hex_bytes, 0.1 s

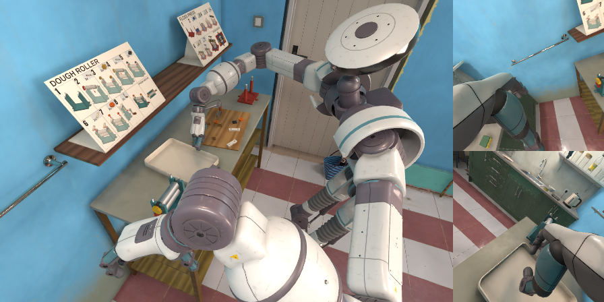R -129 834 974, -1 100 0, -18 0 -98, 20, tips 24 30 133, 25 87 135, 8 54 93. L -137 502 222, 0 100 0, 100 0 -1, 119, tips 21 14 152, 30 -130 154, 6 -130 154. Base. Camera 1796, 0 67 75, 100 0 0

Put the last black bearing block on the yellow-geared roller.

8556DA8418008037D2D48800800800800800800800800800800800800800800800000800800800800800800800800800800800800
